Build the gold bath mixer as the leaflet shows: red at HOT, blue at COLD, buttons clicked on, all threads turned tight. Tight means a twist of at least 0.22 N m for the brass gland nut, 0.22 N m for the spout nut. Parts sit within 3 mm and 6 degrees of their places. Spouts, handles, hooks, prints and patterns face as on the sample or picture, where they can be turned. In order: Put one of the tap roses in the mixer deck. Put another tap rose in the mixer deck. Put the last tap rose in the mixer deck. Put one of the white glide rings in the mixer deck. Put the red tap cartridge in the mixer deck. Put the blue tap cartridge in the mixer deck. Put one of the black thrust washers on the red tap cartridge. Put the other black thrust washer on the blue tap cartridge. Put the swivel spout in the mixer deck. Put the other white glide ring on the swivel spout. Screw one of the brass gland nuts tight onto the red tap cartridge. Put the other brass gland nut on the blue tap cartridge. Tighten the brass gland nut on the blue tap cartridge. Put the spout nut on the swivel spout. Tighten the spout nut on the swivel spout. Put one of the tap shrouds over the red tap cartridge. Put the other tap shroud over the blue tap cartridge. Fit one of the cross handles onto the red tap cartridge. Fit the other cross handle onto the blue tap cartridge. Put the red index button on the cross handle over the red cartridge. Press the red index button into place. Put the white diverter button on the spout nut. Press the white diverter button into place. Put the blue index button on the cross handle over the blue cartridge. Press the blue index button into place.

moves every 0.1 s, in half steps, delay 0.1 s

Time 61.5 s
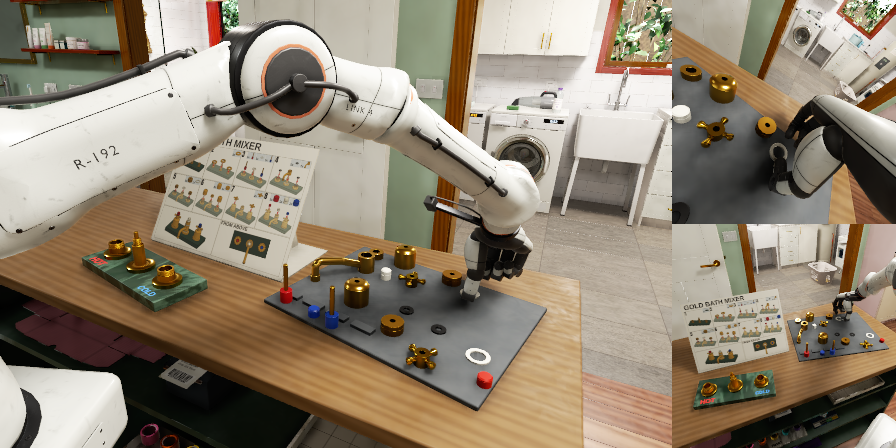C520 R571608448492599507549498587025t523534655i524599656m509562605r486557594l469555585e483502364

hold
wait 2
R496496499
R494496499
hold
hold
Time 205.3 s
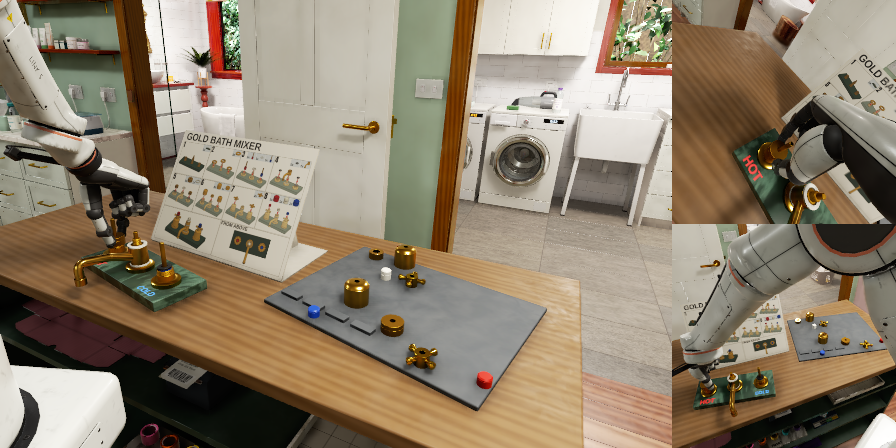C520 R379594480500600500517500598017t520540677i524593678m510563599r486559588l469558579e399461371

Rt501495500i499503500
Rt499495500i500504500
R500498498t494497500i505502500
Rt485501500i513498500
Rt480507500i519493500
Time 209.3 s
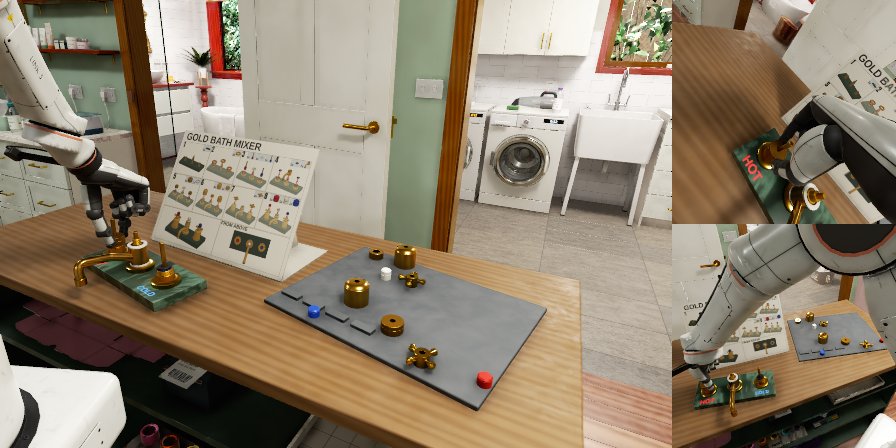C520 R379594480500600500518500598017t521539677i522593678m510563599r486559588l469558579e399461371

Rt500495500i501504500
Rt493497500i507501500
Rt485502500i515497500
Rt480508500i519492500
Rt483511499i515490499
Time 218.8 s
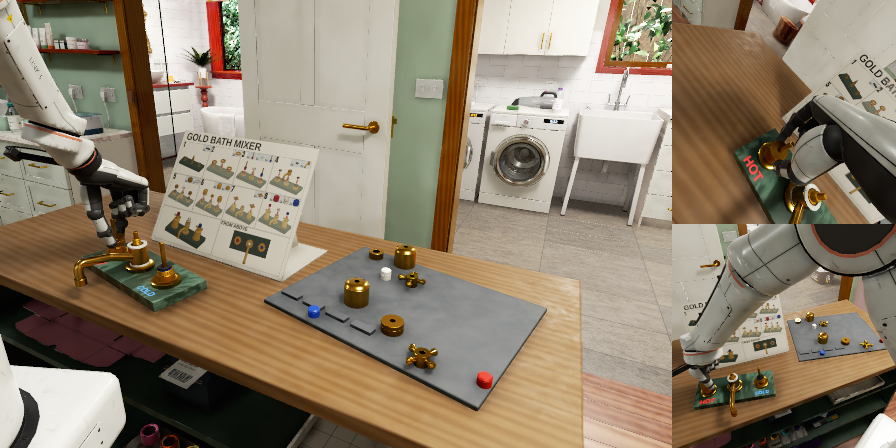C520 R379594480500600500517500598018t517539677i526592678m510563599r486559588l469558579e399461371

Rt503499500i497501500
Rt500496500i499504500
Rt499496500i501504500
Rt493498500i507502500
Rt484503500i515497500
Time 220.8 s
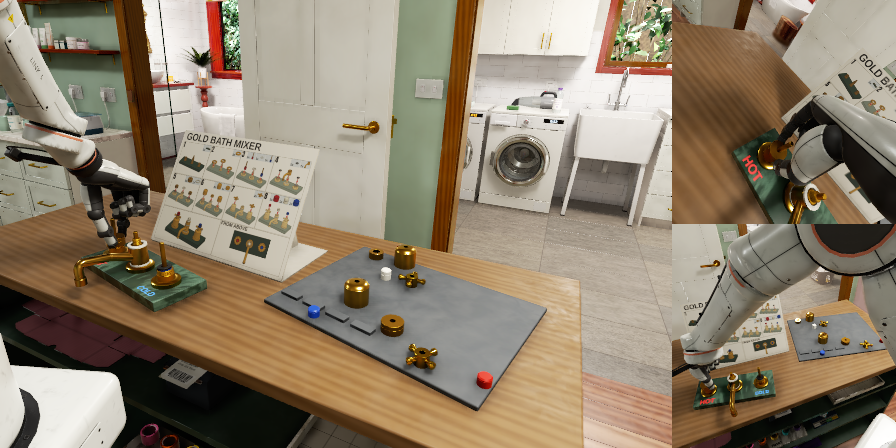C520 R379594480500600500518500598017t518540677i524593678m510563599r486559588l469558579e399461371

Rt503496500i499503500
Rt502494500i500504500
Rt497496500i504502500
Rt488500500i512499500
Rt480507500i518494500
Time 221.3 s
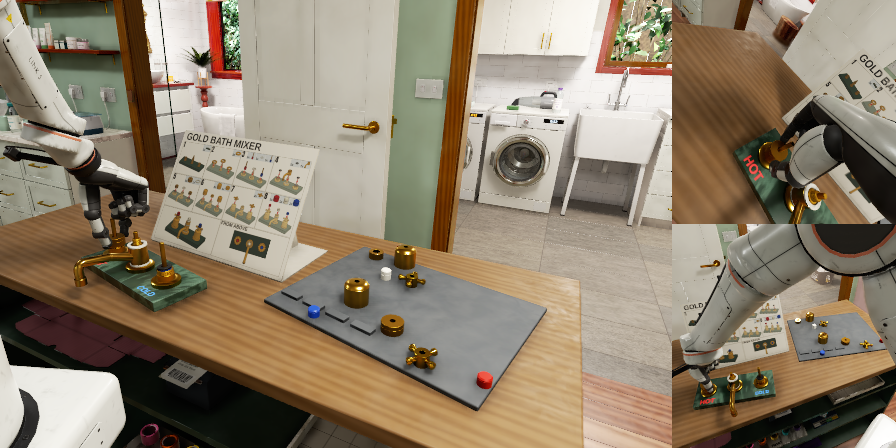C520 R379594480500600500517500598025t519534677i525597678m510563599r486559588l469558579e398461371

Rt481511499i518490499
Rt490511499i510490499
Rt501512499i499488498
Rt510514499i492485496
Rt511514499i490483495
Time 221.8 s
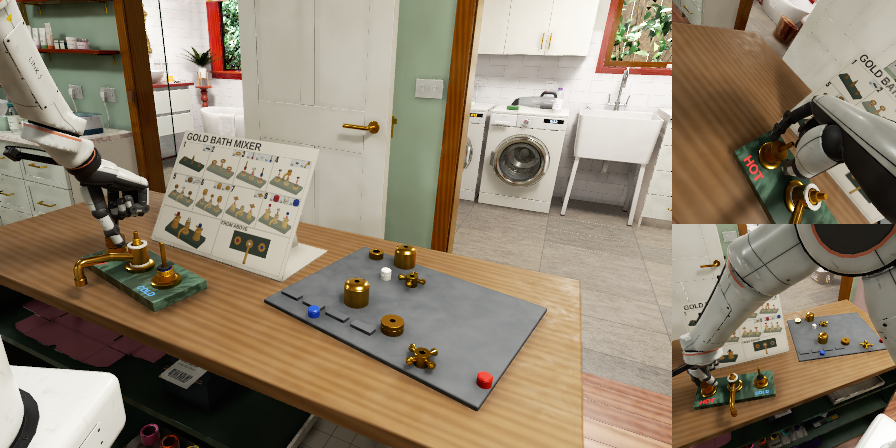C520 R379594480500600500517500598004t501549676i544586678m510563599r486559588l469558579e398461371

Rt513508500i492486496
Rt513507500i491487496
Rt514507498i490487495
Rt515509497i490487494
Rt515510496i490486494
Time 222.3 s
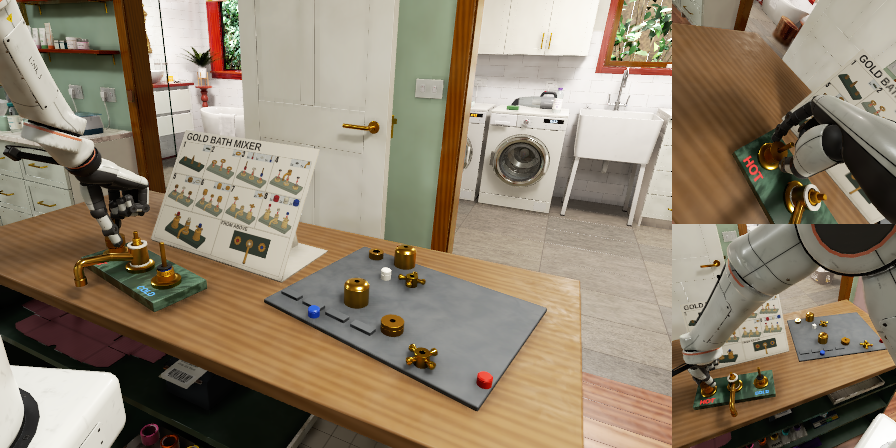C520 R379594480500600500517500598010t507545677i538589679m510563599r486559588l469558579e398461371

Rt515512496i491486494
Rt514513496i492484495
Rt512515496i494484495
Ri496483496
Rt502497500i497501500
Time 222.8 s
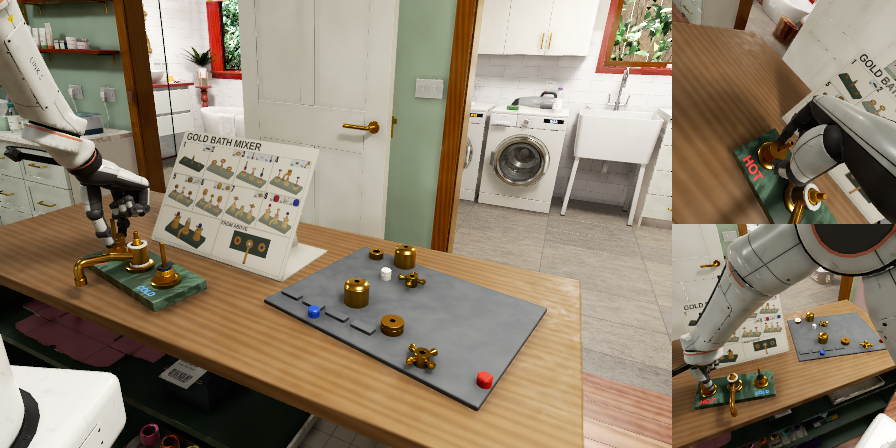C520 R379594480500600500517500598017t521539677i523593678m510563599r486559588l469558579e399461371

Rt500494500i499504500
Rt498495499i502504499
Rt491498500i509501500
Rt483504500i516496500
Rt480509500i519491500
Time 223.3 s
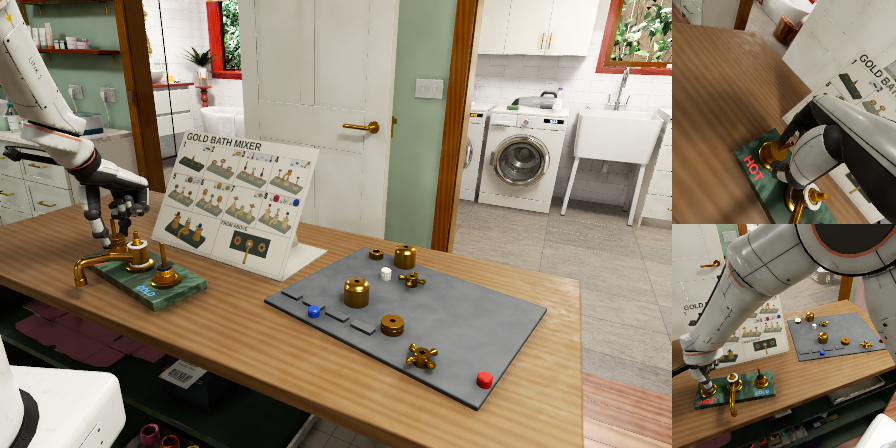C520 R379594480500600500517500598024t516534676i528596678m510563599r486559588l469558579e398461371

Rt486511500i513490500
Rt497511500i503489499
Rt507514499i495487497
Rt512515498i491484495
Rt512508500i492487496
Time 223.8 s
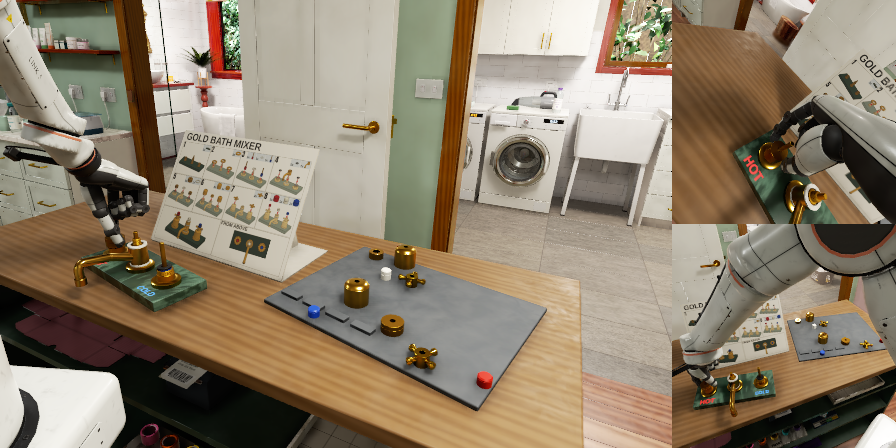C520 R379594480500600500517500598003t502549676i543585678m510563599r486559588l469558579e398461371

Rt512507500i492487496
Rt513507499i491488496
Rt514508498i490488495
Rt515509496i490488494
Rt516511496i491487494
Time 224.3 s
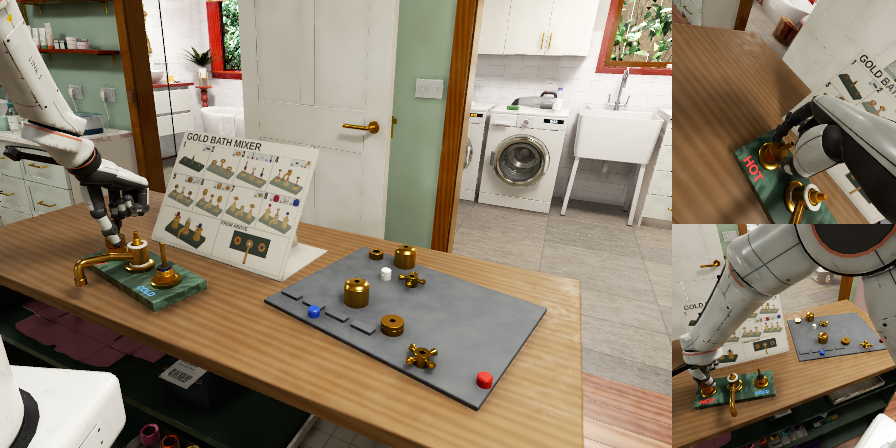C520 R379594480500600500517500598011t508544677i536589679m510563599r486559588l469558579e398461371

Rt515513496i491485495
Rt514515496i492484495
Rt512516495i495484495
Rt504499499i497500499
R500498498t501496499i499503500
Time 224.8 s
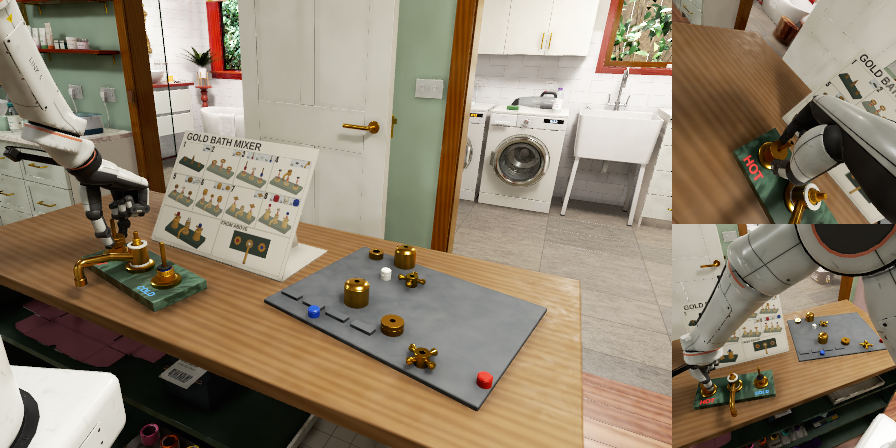C520 R379594480500600500517500598018t521538677i522593678m510563599r486559588l469558579e399461371

Rt500496500i500504500
Rt495498500i505502500
Rt486502500i513499500
Rt480508500i519493500
Rt482510500i517490500
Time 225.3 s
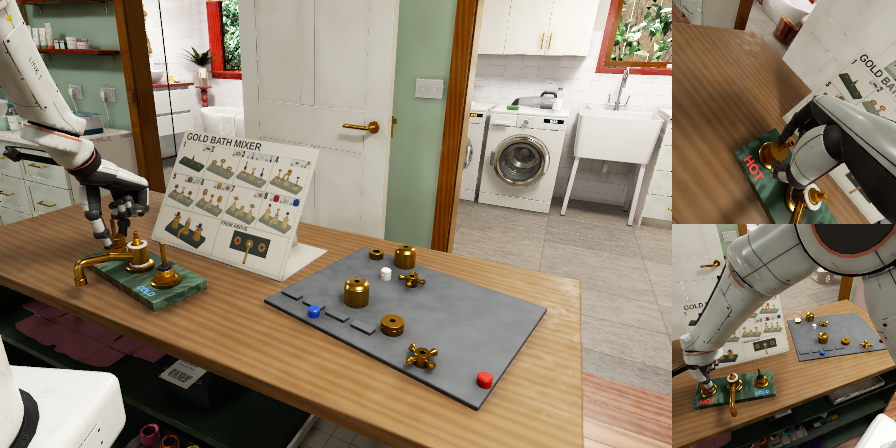C520 R379594480500600500517500598022t511536676i532596678m510563599r486559588l469558579e398461371

Rt492511500i507490499
Rt504513500i498488498
Rt511515499i492484496
Rt514509499i492486496
Ri491487496
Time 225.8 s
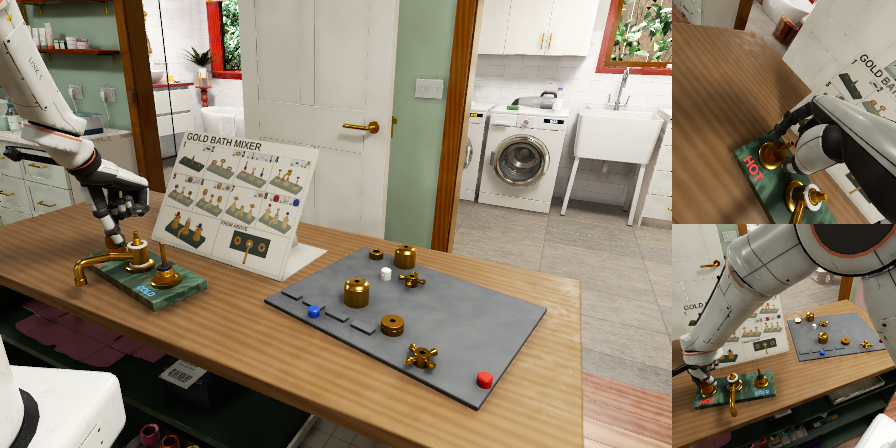C520 R379594480500600500518500598004t501549677i543585678m510563599r486559588l469558579e398461371

Rt514508499
Rt515509498i491488495
Rt516509497i490488494
Rt517510496i489487494
Rt517512496i490486494
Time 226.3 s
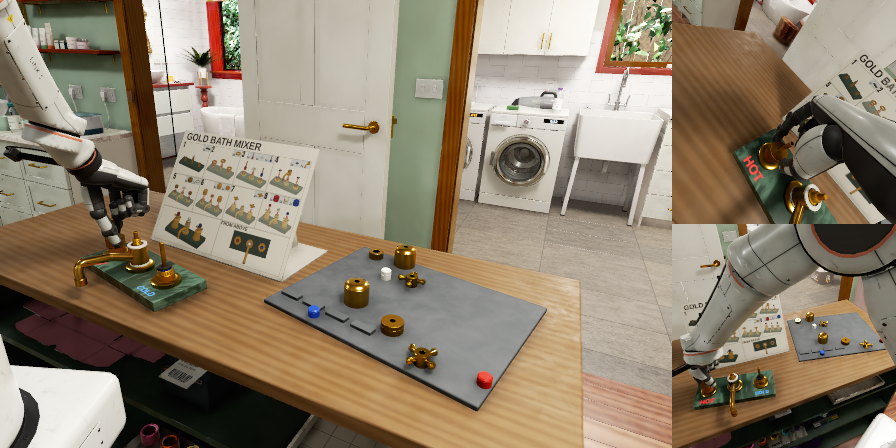C520 R379594480500600500517500599012t507543676i535590678m510563599r486559588l469558579e399461371

Rt516514496i492485495
Rt516515496i495485495
Rt510515497i498484496
Rt508508498i499490498
Rt507498500i499500500
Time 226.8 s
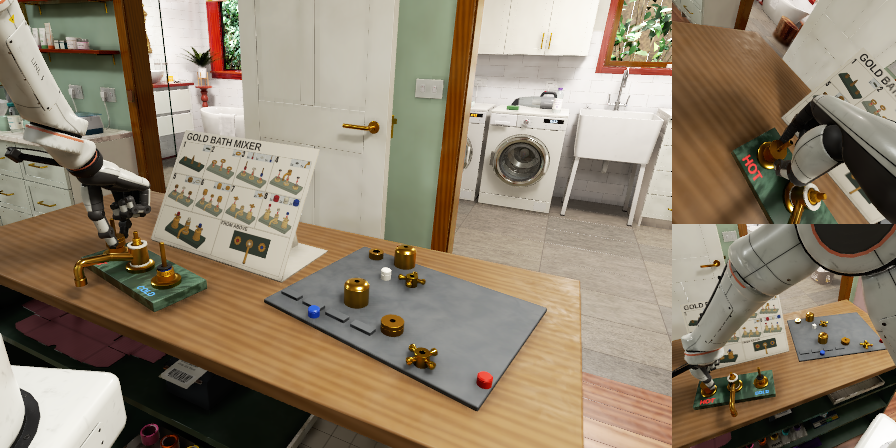C520 R379595480500600500517500599015t515541676i522592678m510563599r486559588l469558579e399461371

Rt507493500i499505500
hold
hold
hold
hold
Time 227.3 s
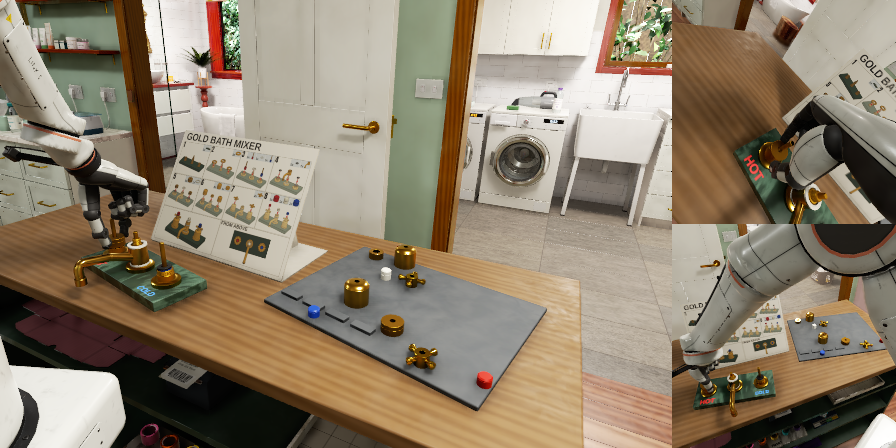C520 R379594480500600500517500598025t521534676i521597678m510563599r486559588l469558579e398461371

hold
Rt500501501i500501500m499499504r500500503l500499502
Rm499498506l500500502
Rt500499501i500499500m499499506r500498505l501498505
R500500498t500504500i500495500m500500503
R500502498t500506500
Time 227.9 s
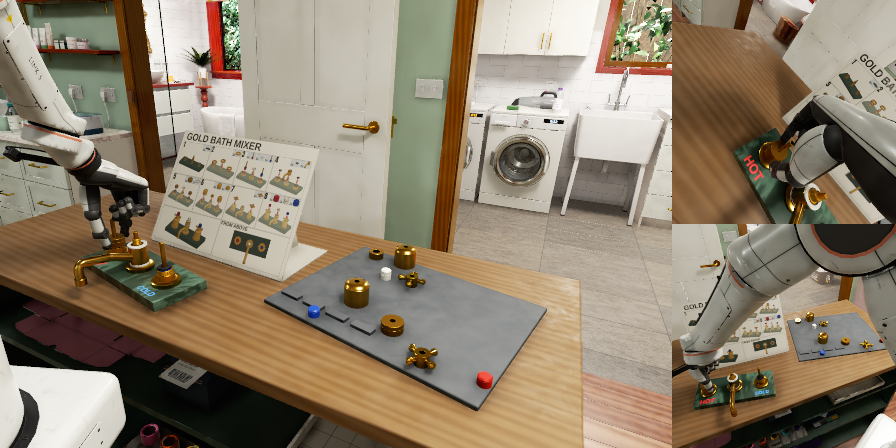C520 R379595480500600500518500598023t521535677i522596678m509561605r486557593l469555584e398462371

R500502500i500495500r500500501
R500502500t500501500i500499500
Rt501513497i501487497m500500498r500501498l501501498
Rt503526492i504475492m500499495r500500496l501501496
Rt504534489i505468488r500500496
Rm500500495r500500496l501501496
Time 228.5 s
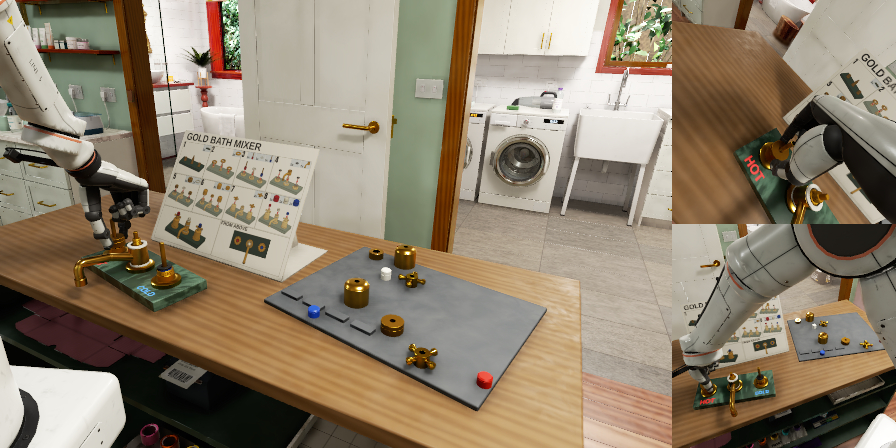C520 R378595480500600500518500598017t521539676i522592678m509561602r486557591l470556582e398462372

Rt504534489i505468488m500500495r500500496l501501497
Rm500500496r500501496l501501497
Rm500500496r500501496l500501497
R500502498500506500500m500500496r500501496l500501497
R500502498500518500500m500500496r499501496l500501497
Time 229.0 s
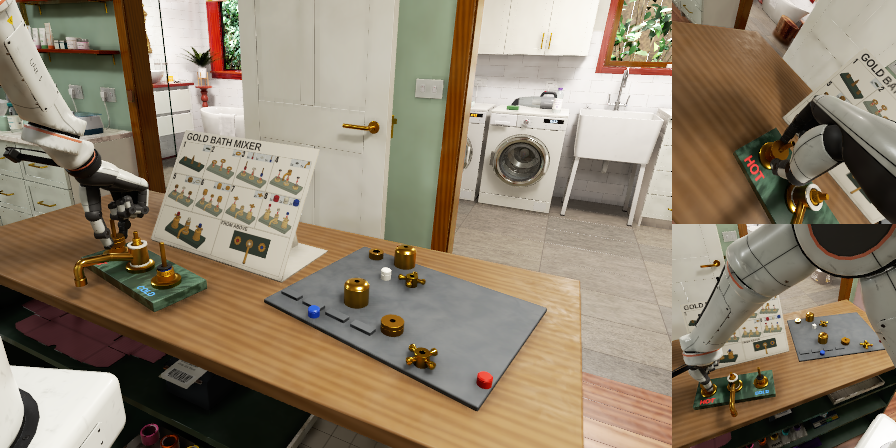C520 R379595480500600500518500598016t521539676i522592678m509561595r486558585l470558576e398462372

R500502498500526500500m500501496r499501497l500501497
R502502498500526500500
R502502498500528500500m500502498r500502498
R503502497500528500500
R503500497500528498500t510534489i504469489r500502499l500500499
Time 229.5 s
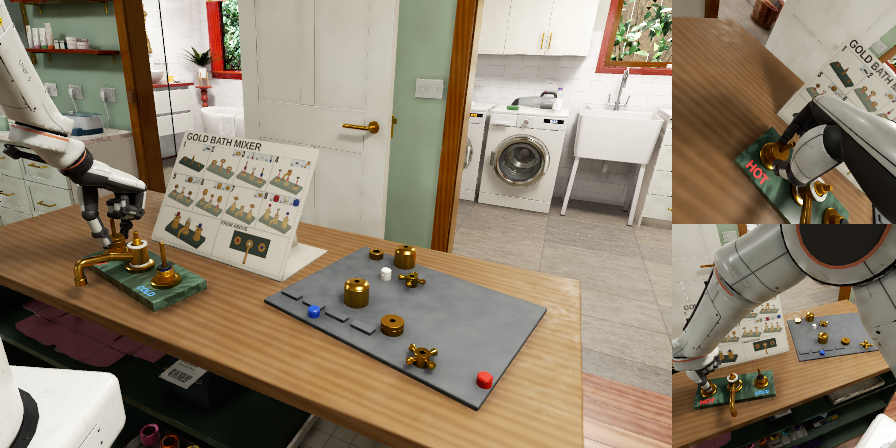C520 R378595480499600500540500592016t516539676i523592678m509563590r486560580l469559573e395464373

R503500497500530498500
R505500497500526500500t513534489
R505500497500518500500
R503500497500512500500
R503502497500510500500t515534489
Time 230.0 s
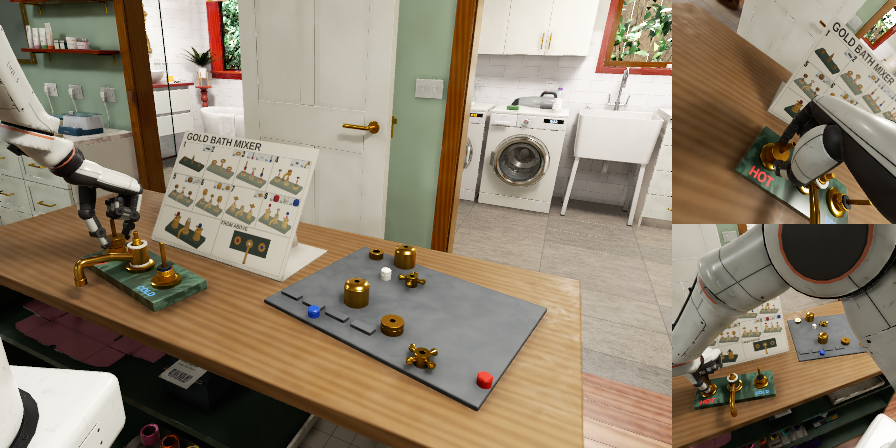C520 R378595480500600500558500582016t515539676i523591678m509564589r486561580l469559572e392465375

R502498498500498500500
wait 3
Rt515534488
Rt511523494i502480494
R500496498t502505499i500495499
Rt500499500i500501500
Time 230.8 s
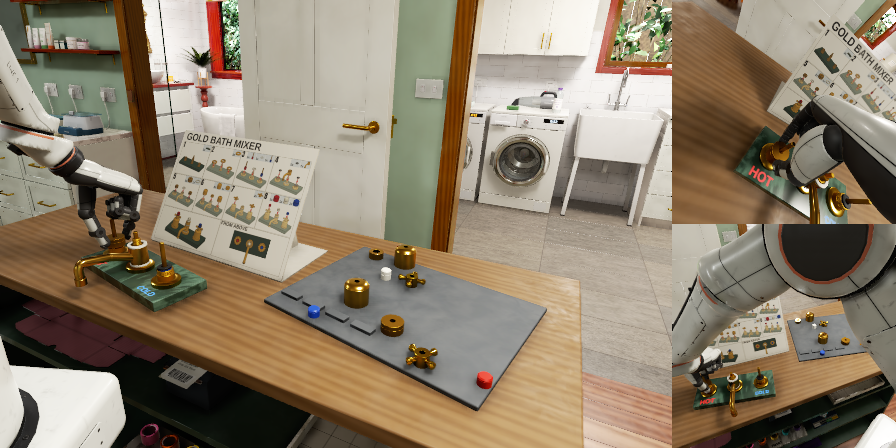C520 R378595480500600500557500582018t516539676i523592678m509564589r486561580l469559572e392465375

R502494498t500499500i500501500
Rt500499500i500501500
R502492498t500498500i500502500
R500488498t502493500i500507500m500499504r500499502l500499502
R500474498t504492500i499509500m500499508r500498506l501496504
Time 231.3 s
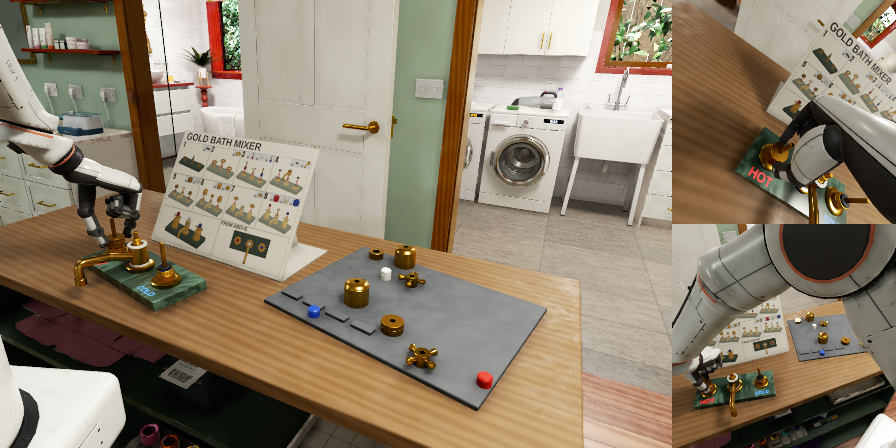C520 R378594480500600500557500582025t516534676i523597678m509563591r486560580l469559573e392465374

R501458496t504496500i499505500m500500508r500498505l500499506
R503448497t503500500m499500509r500498509l501499504
R503446497m499499507l500501505
R502450498t501501500m500499505r500499506l500501504
R502458498m500500503l501500502
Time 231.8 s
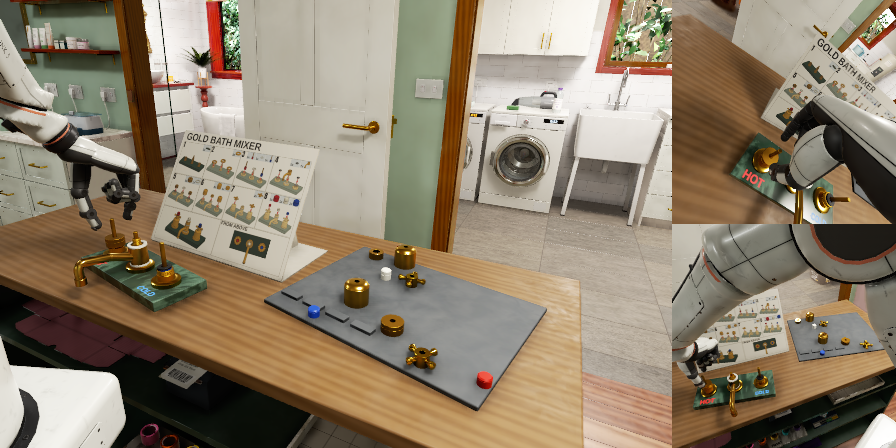C520 R378581480500600500557500582030t521530676i522602678m509561603r486557592l469557581e394460368

R502478498r500500502l501500502
hold
R500498498l500499502
hold
hold
R518500486500504500500t501499500i500502500l501499501
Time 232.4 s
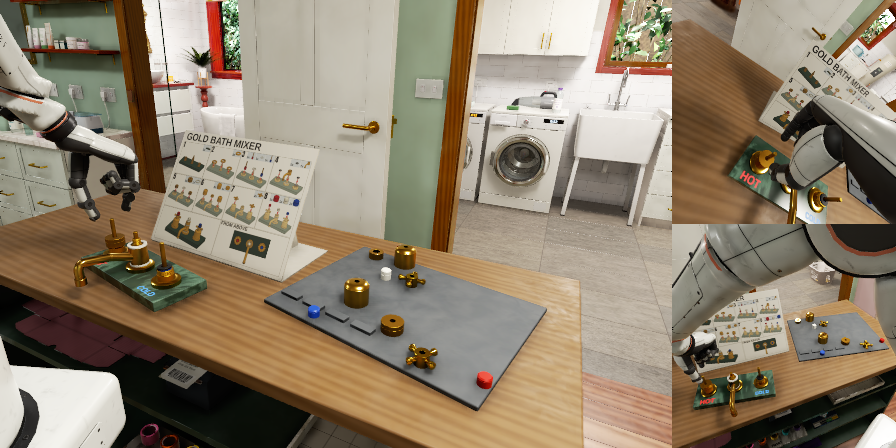C520 R378578480500600500557500582030t521530676i522602678m509562605r486557594l469556584e395460367

R535500471500508500500t501498500
R553502455500514500500
R564504445500520500500t500499500
R576506435500526500500
R586504429500530500500
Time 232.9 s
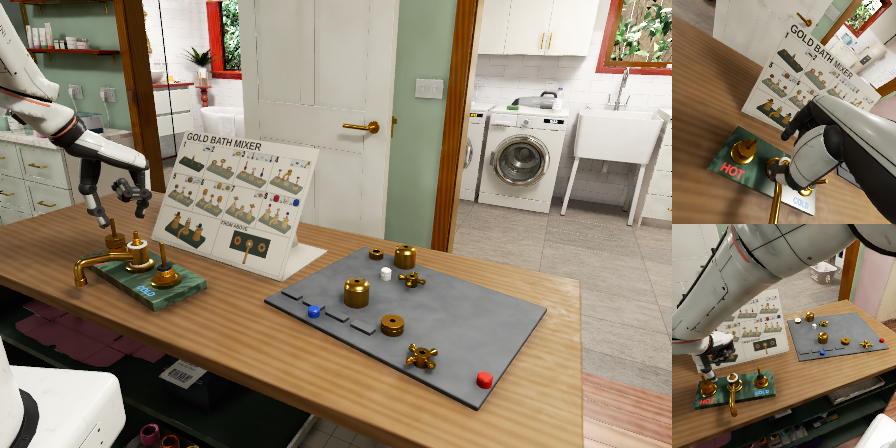C520 R393580468499600501569500572033t521529676i522604678m509562605r486557594l470555585e400455360

R586506427498532500500
R586506429498534500500
R585506431498536500500
R585506433498536498500
R586506436498538498500
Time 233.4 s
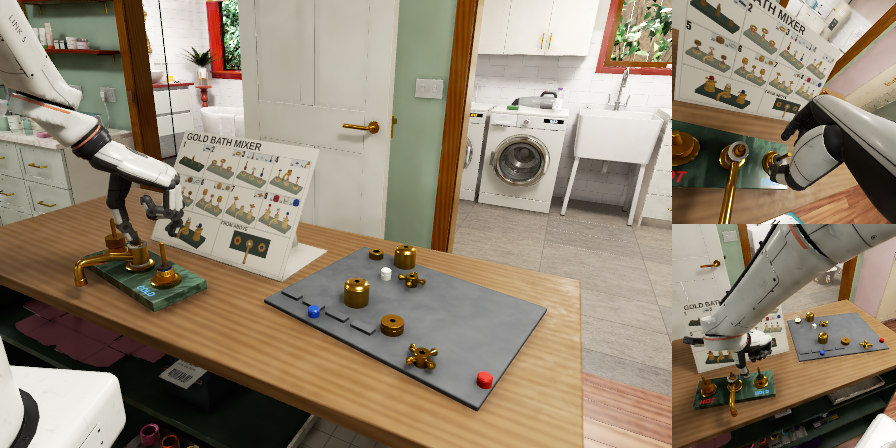C520 R416581449499600501589500546033t521529676i522604678m509562605r486557594l470555585e406450351

R587506440498538498500
R588506446498538500500
R585506450496538499500
R587506452497538497500
R588506454498538498500
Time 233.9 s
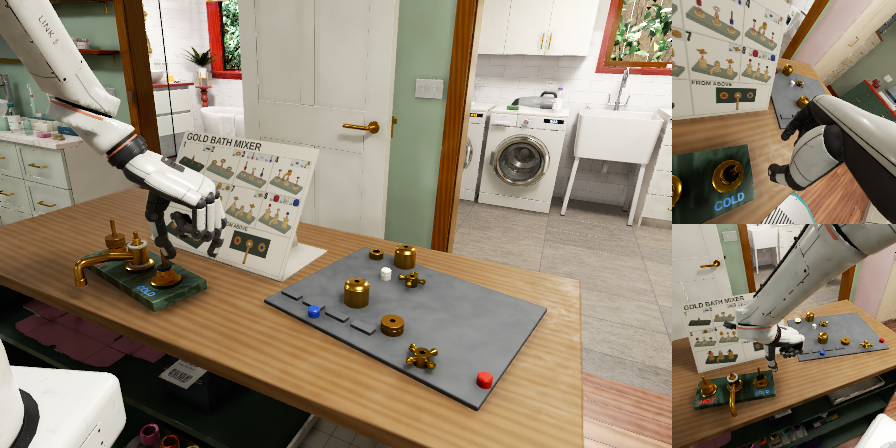C520 R440583435499600501599501512033t521529676i522604678m509562605r486557594l470555585e411449348

R589506459498536498500
R592504464498538498500
R594504466498538498500
R593506468498538498500
R596506473498536498500
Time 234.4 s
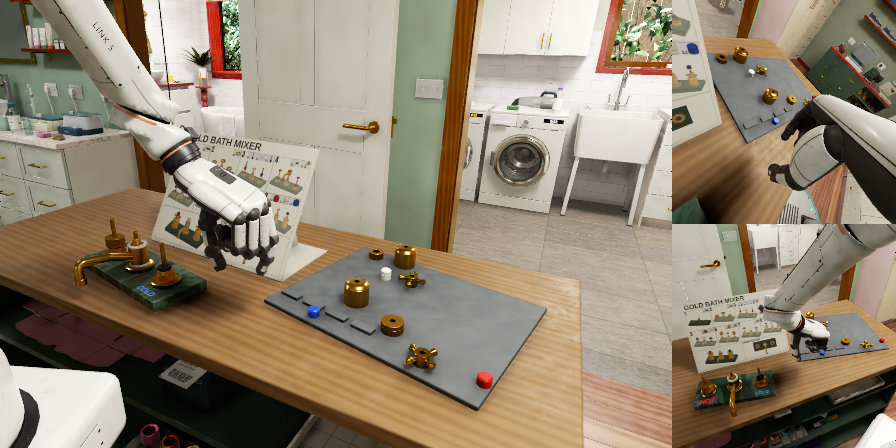C520 R464585425499600501597501477033t521529676i522604678m509562605r486557594l470555585e417451352

R600506474498536498500
R604506476498538498500
R605506481498538498500
R611508482498536498500
R613510483500534498500
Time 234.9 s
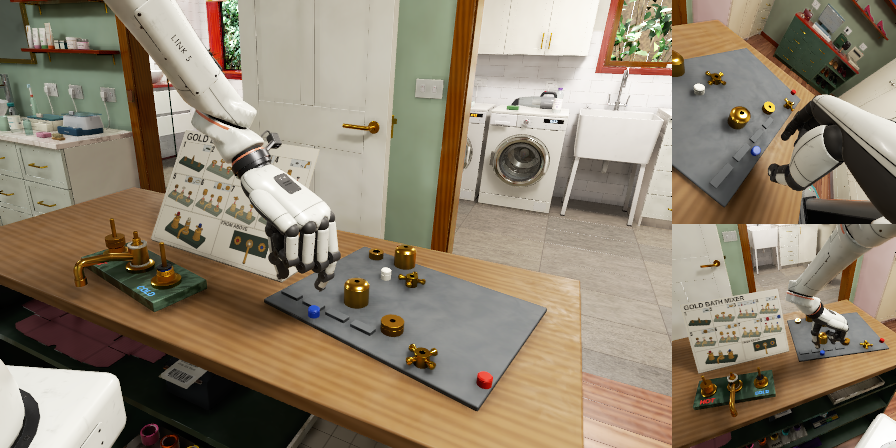C520 R493587419499600500584501445033t521529676i522604678m509562605r486557594l470555585e430456360

R609512482500532498500
R606516483498530498500
R602524484498526498500
R593534486501522496500
R568542489501514496500
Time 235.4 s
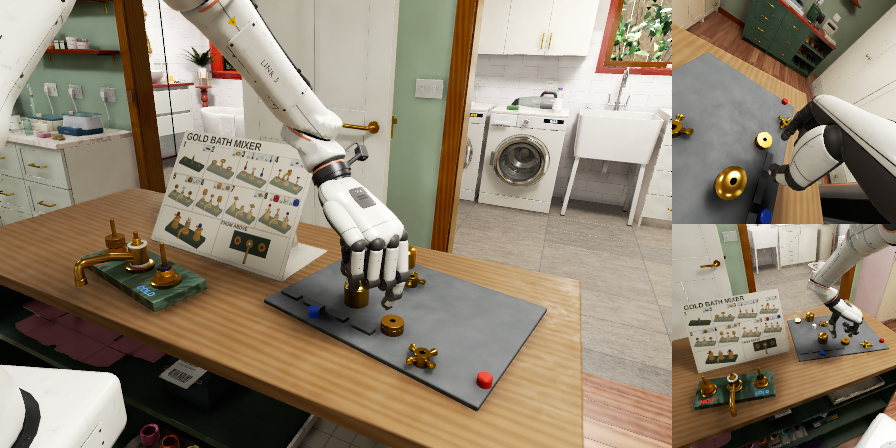C520 R521593415499600500566501425033t521529676i522604678m509562605r486557594l470555585e446467369

R538542494500506498500
R515526497
hold
R498500500
R498500500500500498500
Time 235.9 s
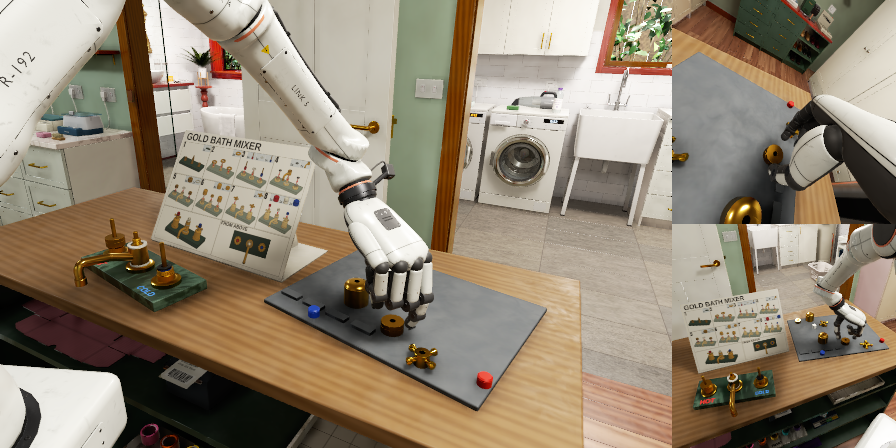C520 R526599414499600500564501424033t521529676i522604678m509562605r486557594l470555585e451471371

hold
Rt500503500i499497500
R498508500t500505500i499495500
R496518501i500495500
R496526501t500504500i500494500
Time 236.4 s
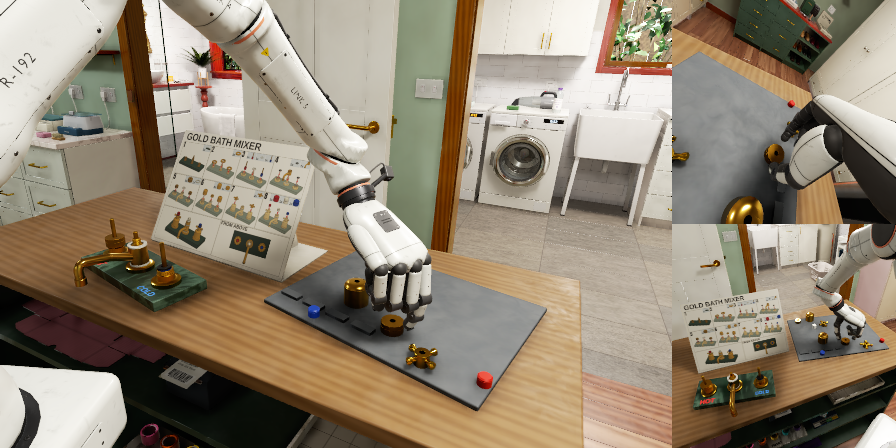C520 R526601414500600500564501423027t522533676i521600678m509562605r486557594l470555585e451472372

R498524500t500503500i500494500
R498514498t500503500i500494500
Rt500504500i500494500
Ri500499499
Rt500502500i500496499
Rt500507499i501490498m500500498r500500497l500501498
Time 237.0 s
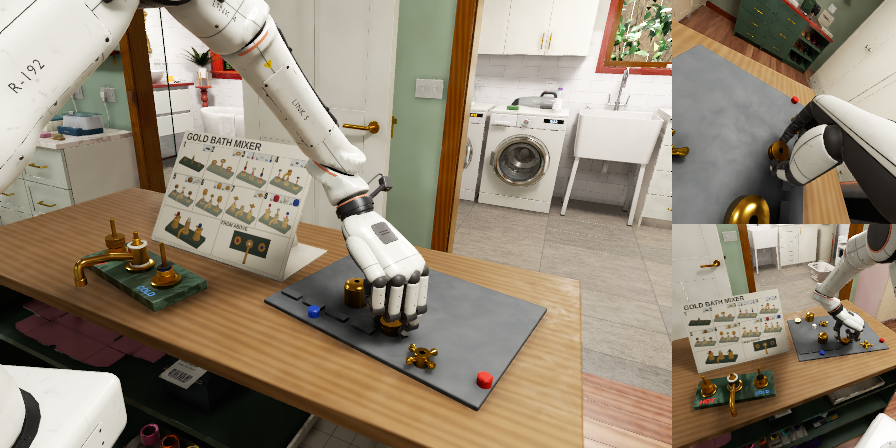C520 R526605414500600500564500424020t522537677i522595678m509562605r486557594l470555585e452474374

Rt501512497i502485497m500500495r500500496l501500496
Rt501515496i502485496r500500496l501501496
Rt501516496i502484496m500500495r500500496l501501496
Rm500500496r500500496l501501496
Rm500500496r500501496l500501497
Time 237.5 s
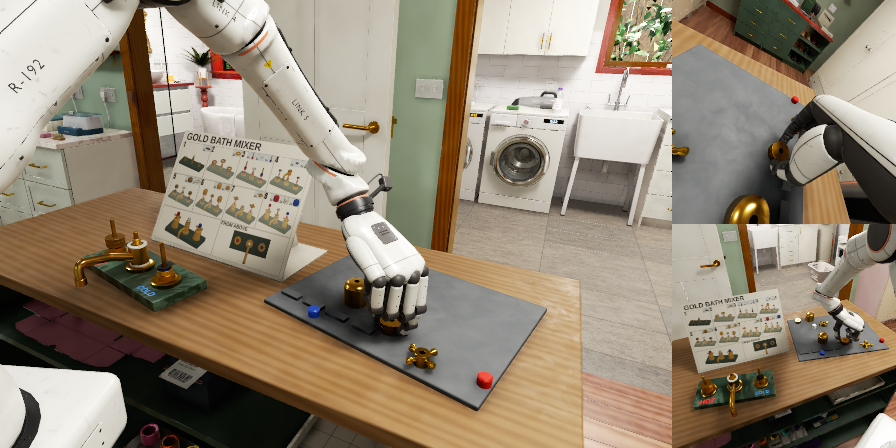C520 R526605414500600500564500423018t522537676i522592678m509562598r486557587l470557578e452474374

Rm500500496r499501496l500501497
Rm500500496r499501496l500501497
Rm500500496r499501496l500501497
R496500499m500500496l500501497
Rm500501497r500502498l500501498
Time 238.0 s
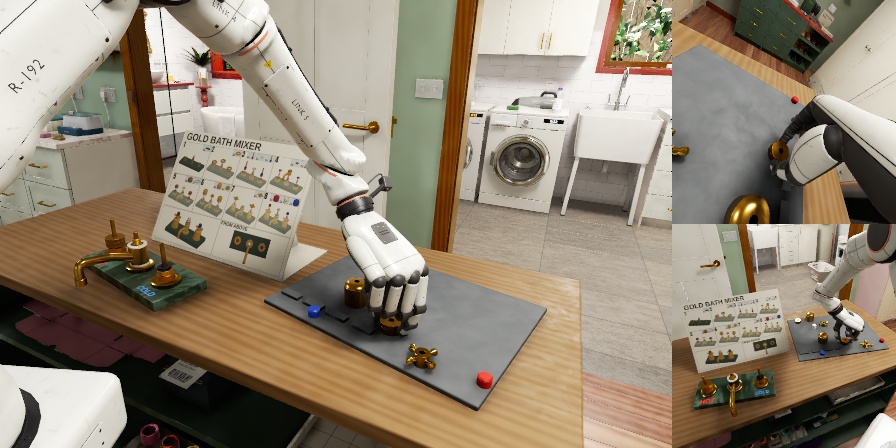C520 R526605415500600500564500423019t522537676i522592678m509562591r486558581l469559573e452474374

hold
hold
R498480498m500501499r499502499
R497458497
R492434500
R483420504500498500500
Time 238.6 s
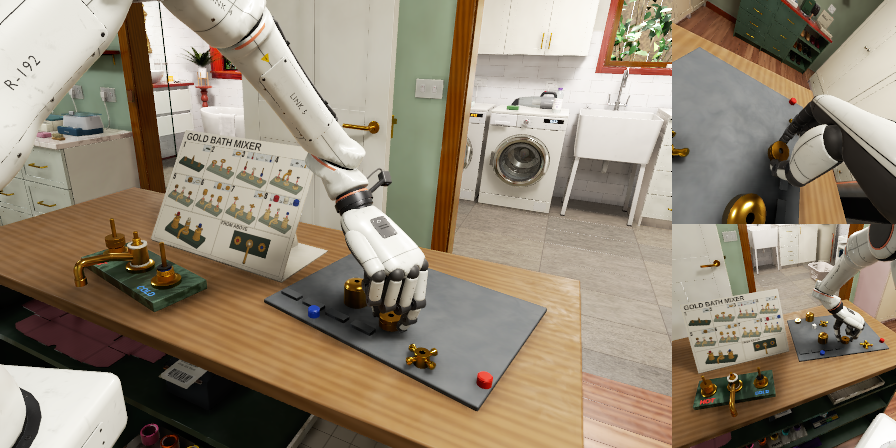C520 R525599414500600500564501424019t522537676i522592678m509564589r485561580l469560572e449470371

R467410509500492500500
R450412513498484500500
R430422519498476500500
R417440524500472500500
R410456527500468500500
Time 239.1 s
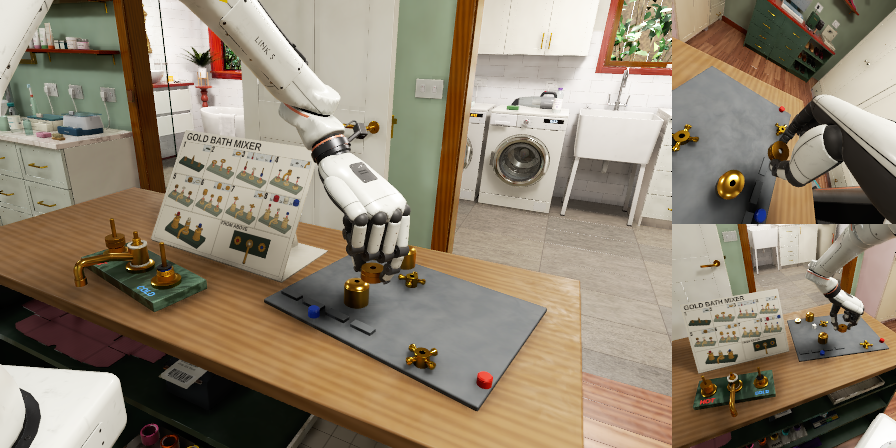C520 R512578418501600500575500433019t522537676i522592678m509564589r485561580l469560572e435458361

R408470526500466502500
R410482527500464502500
R412490525500464502500
R412496525500464502500
R419498525502466502500
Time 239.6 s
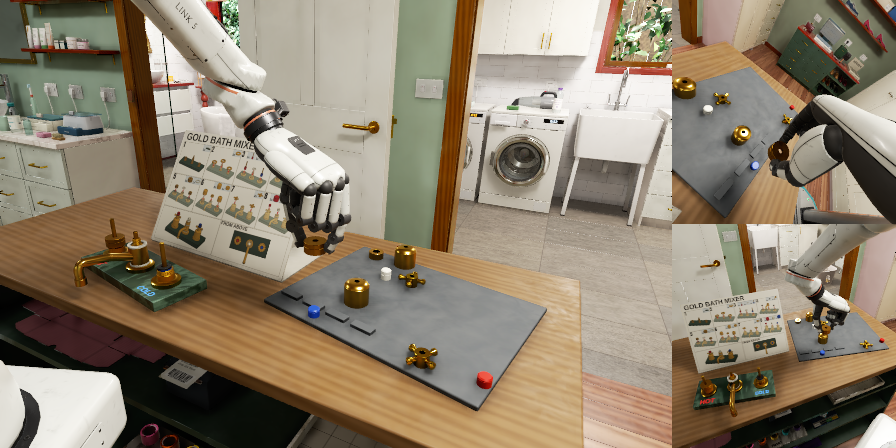C520 R488572426501600500592499462019t522537676i522592678m509564589r485561580l469560572e423451352

R419498525502466502500
R419498525502464502500
R421498523502464502500
R421498523500466502500
R419498525500466502500
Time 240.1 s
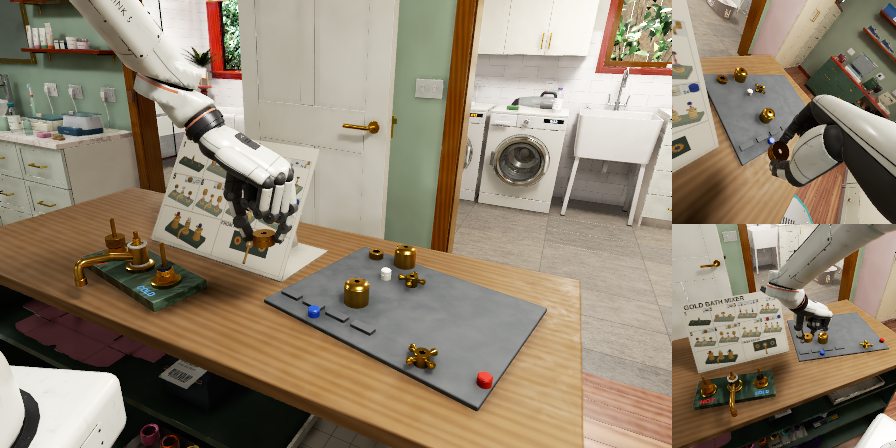C520 R465572433501600500600499495019t522537676i522592678m509564589r485561580l469560572e416449346

R416500526502466502500
R414498526502464502500
R410500527502464502500
R406500528502464502500
R403502529500466502500
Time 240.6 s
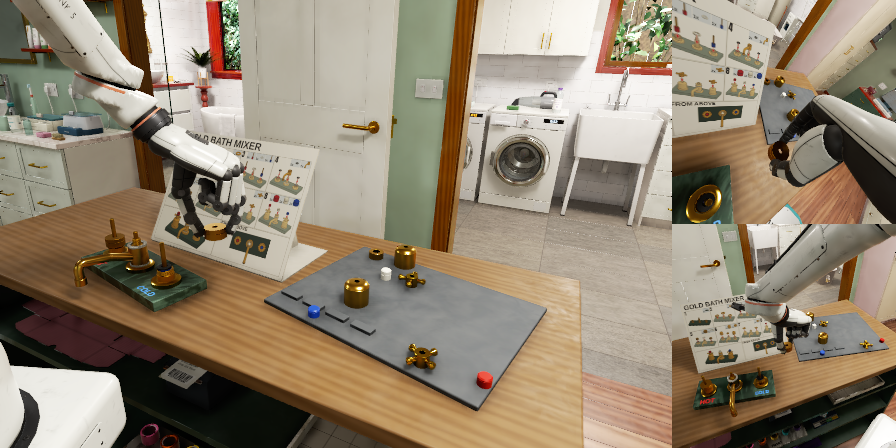C520 R441572440501600500596499528019t522537676i522592678m509564589r485561580l469560572e411448342

R405506530499470504500
R409510529501474504500
R432516521502482502500
R453522516502490502500
R480516508501496504500
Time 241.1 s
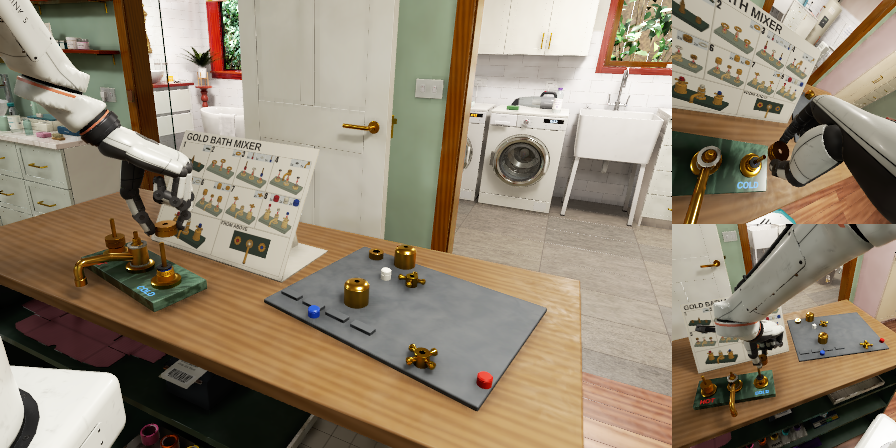C520 R418575447502600500587499549019t522537676i522592678m509564589r485561580l469559572e407449346

hold
hold
hold
hold
R500498498
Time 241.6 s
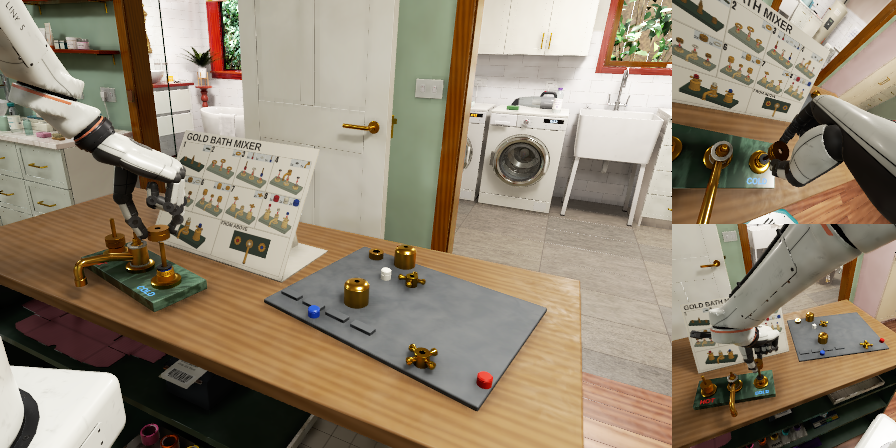C520 R417577448500600500586500550019t522537676i522592678m509564589r485561580l469559572e407449347

R500500498
R502504498
R504508499
R502510500
R500510500
R500508498
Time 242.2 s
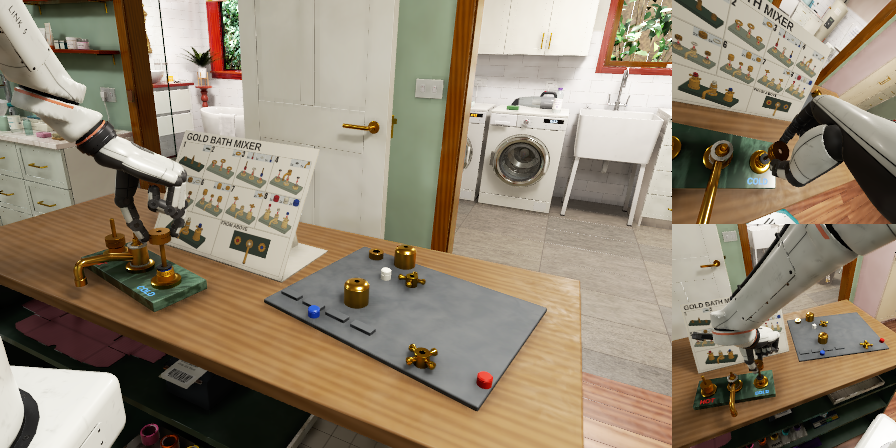C520 R417579448500600500586500550019t522537676i522592678m509564589r485561580l469559572e407449348

R500508498
R502508498
R502510498
R502510498
R500508498
